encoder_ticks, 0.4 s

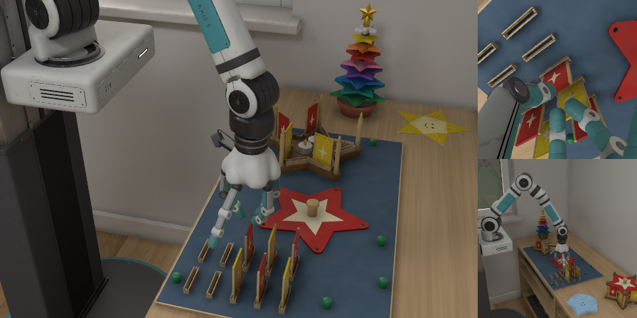R joints 22 34 115 0 31 -22, 498 -181 884, 0 0 -100, 100 -1 0, 16, tips 0 -16 147, 113 -36 129, 10 13 147, -9 13 147, -113 -37 129. Torso joints 725. Base. Camera 691 -1012 1561, -21 81 -54, 97 25 0
2303,2436,3353,2045,2403,1803,16,0,-16,147,113,-36,129,10,13,147,-9,13,147,-113,-37,129,725,0,0,2048

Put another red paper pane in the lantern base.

2300,2471,3346,2044,2376,1801,16,0,-16,147,114,-37,128,10,13,147,-9,13,147,-113,-37,128,725,0,0,2048
